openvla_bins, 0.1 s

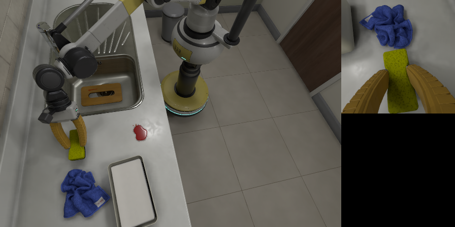R -353 117 648, 4 86 50, -98 14 -15, 33. Camera 1585, 8 -43 -90

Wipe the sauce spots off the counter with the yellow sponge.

137 126 130 127 131 134 74
